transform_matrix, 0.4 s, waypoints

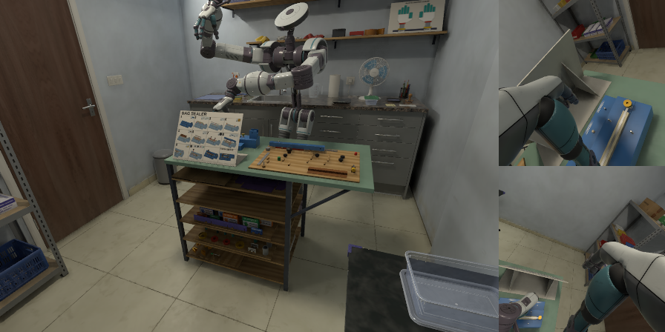R 650 -221 1495, 0 0 -100, 100 0 0, 119, tips 21 -14 152, 30 130 154, 6 130 155. L 692 -126 978, 1 6 -100, -98 21 0, 85, tips 21 14 152, 22 -130 153, 8 -54 94. Base. Camera 1834 1044 1395, -70 -58 -41, -63 78 -4
right matrix: -0.001 1.000 0.000 0.650 1.000 0.001 0.001 -0.221 0.001 0.000 -1.000 1.495; gripper: 0.119; thumb: 0.021 -0.014 0.152; index: 0.030 0.130 0.154; middle: 0.006 0.130 0.155
left matrix: -0.208 -0.978 0.011 0.692 -0.976 0.209 0.061 -0.126 -0.062 0.002 -0.998 0.978; gripper: 0.085; thumb: 0.021 0.014 0.152; index: 0.022 -0.130 0.153; middle: 0.008 -0.054 0.094
base: 0.000 0.000 0.000

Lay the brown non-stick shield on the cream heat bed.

right matrix: -0.001 1.000 0.000 0.649 1.000 0.001 0.001 -0.221 0.001 0.000 -1.000 1.495
left matrix: -0.154 -0.988 0.010 0.681 -0.986 0.155 0.063 -0.051 -0.064 0.000 -0.998 0.969; gripper: 0.059; thumb: 0.022 -0.007 0.153; index: 0.022 -0.114 0.155; middle: 0.008 -0.054 0.093
